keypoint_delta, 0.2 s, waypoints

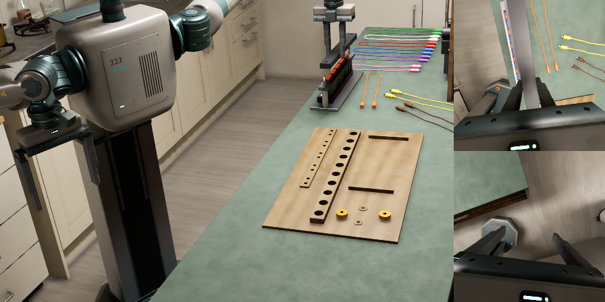R -429 692 1204, 0 100 0, -79 0 -62, 128. L 282 775 2098, 0 100 -1, 91 0 -41, 35. Base. Camera 960, -5 47 88, 99 11 0

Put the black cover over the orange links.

R500500499 L499512548468500517533500487 B499500500
